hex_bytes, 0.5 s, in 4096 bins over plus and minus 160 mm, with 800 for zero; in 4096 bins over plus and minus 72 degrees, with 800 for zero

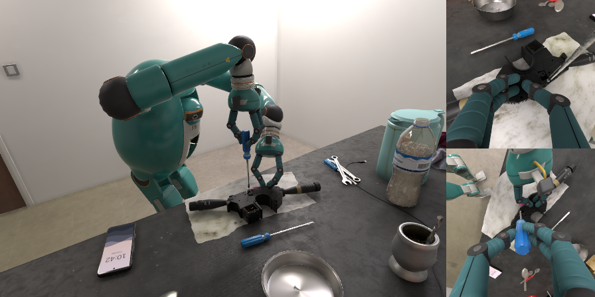R 42 284 654, 1 100 0, 84 -1 -54, 9, tips 0 -14 145, 12 10 145, -12 15 146. L 99 436 658, -20 69 -69, -96 0 27, 3, tips 0 10 146, 12 -9 146, -12 -9 146. Camera 493, -3 42 90, 100 8 0

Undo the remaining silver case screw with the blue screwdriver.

8057FE80180180129FFFA800800800800800800800800800800800800800800800F70800800800800800800800800800
